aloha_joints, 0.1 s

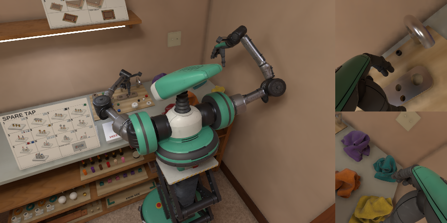R joints 52 109 10 112 113 -97 24, 331 -372 388, 0 0 -100, 100 0 0, 96, tips 15 -12 123, 21 106 124, 4 106 125, -13 107 122, -28 104 102. L joints 98 28 -88 68 64 -63 44, 702 129 71, -1 0 -100, -100 2 1, 70, tips 15 -4 125, 24 -89 126, 6 -90 125, -10 -40 66, -21 -39 60. Torso joints 211. Base. Camera -540 336 920, 69 -30 -66, -40 -92 0
[1.719, 0.492, -1.537, 1.189, 1.115, -1.108, 0.774, 0.73, 0.015, -0.004, 0.125, 0.024, -0.089, 0.126, 0.006, -0.090, 0.125, -0.010, -0.040, 0.066, -0.021, -0.039, 0.060, 0.907, 1.896, 0.176, 1.962, 1.976, -1.690, 0.427, 1.00, 0.015, -0.012, 0.123, 0.021, 0.106, 0.124, 0.004, 0.106, 0.125, -0.013, 0.107, 0.122, -0.028, 0.104, 0.102, 0.211, 0.000, 0.000, 0.000]

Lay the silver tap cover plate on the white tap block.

[1.689, 0.478, -1.539, 1.146, 1.100, -1.070, 0.761, 0.73, 0.015, -0.004, 0.125, 0.024, -0.089, 0.126, 0.007, -0.089, 0.125, -0.010, -0.040, 0.066, -0.021, -0.039, 0.060, 0.908, 1.896, 0.174, 1.962, 1.976, -1.690, 0.427, 1.00, 0.015, -0.012, 0.123, 0.021, 0.106, 0.124, 0.004, 0.106, 0.125, -0.013, 0.107, 0.122, -0.028, 0.104, 0.102, 0.211, 0.000, 0.000, 0.000]
